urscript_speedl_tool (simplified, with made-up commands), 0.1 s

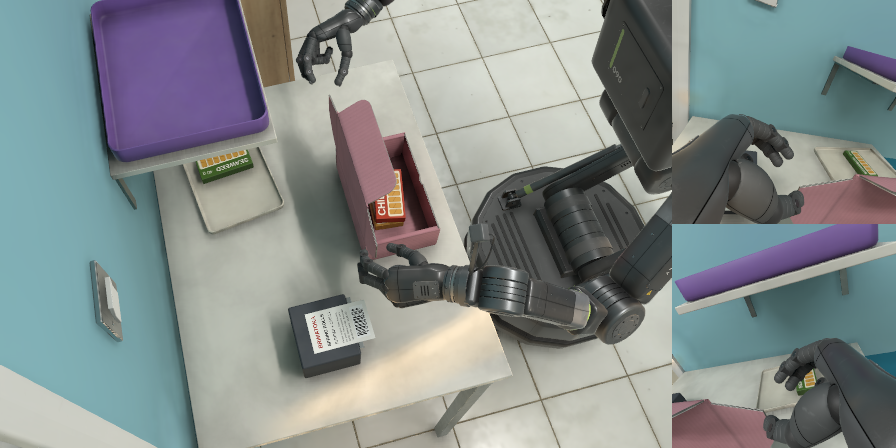R -38 1042 827, -8 55 -83, -99 -16 -1, 36, tips 15 21 124, 24 72 125, 6 72 125, -10 40 66, -21 39 60. L 58 1043 451, -46 55 70, 88 16 45, 36, tips 15 -22 124, 24 -72 125, 6 -72 125, -10 -40 66, -22 -39 60. Base. Camera 1249, -1 90 44, 100 2 0

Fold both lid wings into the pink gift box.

right: speedl(in_tool([0.010, -0.008, 0.011, 0.00, 0.00, 0.00]), a=5)
right: rq_move(157)
right: set_thumb([0.000, 0.000, 0.000])
right: set_index([0.000, 0.000, 0.000])
right: set_middle([0.000, 0.000, 0.000])
right: set_ring([0.000, 0.000, 0.000])
right: set_little([0.000, 0.000, 0.000])
left: speedl(in_tool([0.000, 0.000, 0.000, 0.00, 0.00, 0.00]), a=5)
left: rq_move(160)
left: set_thumb([0.000, 0.000, 0.000])
left: set_index([0.000, 0.000, 0.000])
left: set_middle([0.000, 0.000, 0.000])
left: set_ring([0.000, 0.000, 0.000])
left: set_little([0.000, 0.000, 0.000])
set_base([0.000, 0.000, 0.00])
